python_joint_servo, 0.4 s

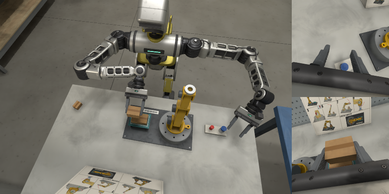R joints 97 26 -89 126 -142 100 96, 473 -51 192, 87 -2 -50, -2 -100 0, 64. L joints 87 90 -80 91 -66 58 -35, 481 464 151, 61 -36 -71, -50 -87 0, 54. Torso joints 247. Base. Camera 809 73 973, -48 -9 -87, -16 99 -1
right.servo_j([1.696, 0.454, -1.547, 2.199, -2.471, 1.738, 1.671])
right.gripper.move(0.064)
left.servo_j([1.512, 1.577, -1.389, 1.585, -1.145, 1.020, -0.611])
left.gripper.move(0.054)
torso.move(0.247)
base.move(0.000, 0.000, 0.000)

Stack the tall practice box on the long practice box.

right.servo_j([1.749, 0.332, -1.822, 2.196, -2.534, 1.683, 1.935])
right.gripper.move(0.054)
left.servo_j([1.513, 1.577, -1.388, 1.585, -1.146, 1.022, -0.610])
